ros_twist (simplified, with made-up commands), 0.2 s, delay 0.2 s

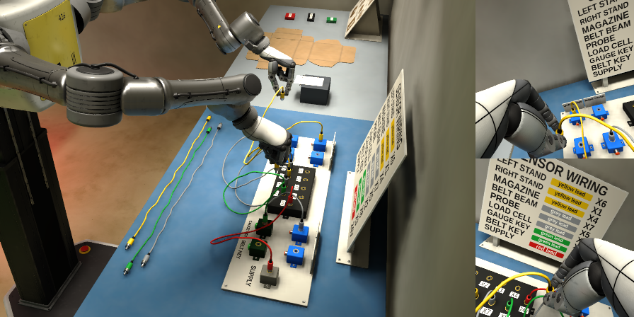R 754 -71 197, 7 22 -97, 99 -14 4, 1, tips 17 39 135, 17 63 136, 7 49 68, -11 47 60. L 701 318 196, 12 -22 -97, -96 -26 -6, 1, tips 16 -38 135, 17 -61 137, 7 -49 68, -11 -46 60. Base. Camera 908 -1108 926, -20 80 -57, 97 24 1

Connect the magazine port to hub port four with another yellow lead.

right_twist: {linear: {x: 0.112, y: 0.098, z: -0.099}, angular: {x: 0.56, y: -0.02, z: -0.07}}
right_gripper: {position: 0.000}
right_thumb: {thumb_x: 0.000, thumb_y: 0.000, thumb_z: 0.000}
right_index: {index_x: 0.000, index_y: 0.000, index_z: 0.000}
right_middle: {middle_x: 0.000, middle_y: 0.000, middle_z: 0.000}
right_ring: {ring_x: 0.000, ring_y: 0.000, ring_z: 0.000}
left_twist: {linear: {x: 0.070, y: -0.016, z: -0.101}, angular: {x: -0.56, y: -0.12, z: 0.15}}
left_gripper: {position: 0.000}
left_thumb: {thumb_x: 0.000, thumb_y: 0.000, thumb_z: 0.000}
left_index: {index_x: 0.000, index_y: 0.000, index_z: 0.000}
left_middle: {middle_x: 0.000, middle_y: 0.000, middle_z: 0.000}
left_ring: {ring_x: 0.000, ring_y: 0.000, ring_z: 0.000}
cmd_vel: {linear: {x: 0.000, y: 0.000}, angular: {z: 0.00}}
